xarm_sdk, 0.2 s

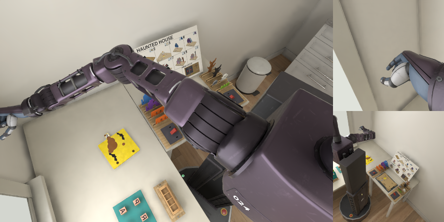R 413 -667 390, 85 15 -50, 33 -90 30, 14, tips 13 21 104, 13 57 105, 5 37 63, -8 34 55, -18 33 50. Base. Camera 247 -138 921, -40 -31 -86, -66 75 3
arm.set_servo_cartesian([412.6, -666.6, 389.9, 149.1, -54.4, 46.3])
arm.set_gripper_position(143)
arm.move_thumb(12.8, 20.9, 104.3)
arm.move_index(12.5, 57.5, 105.2)
arm.move_middle(4.9, 36.6, 62.6)
arm.move_ring(-8.2, 34.1, 55.5)
arm.move_little(-17.9, 32.8, 50.5)
base.move(0.0, 0.0, 0.0)

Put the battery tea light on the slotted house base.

arm.set_servo_cartesian([412.5, -667.2, 387.0, 149.3, -54.4, 46.3])
arm.set_gripper_position(146)
arm.move_thumb(12.7, 21.0, 104.3)
arm.move_index(12.9, 57.7, 105.6)
arm.move_middle(4.9, 36.6, 62.7)
arm.move_ring(-8.3, 33.4, 54.9)
arm.move_little(-17.3, 33.0, 50.0)
base.move(-0.2, 0.2, 0.0)
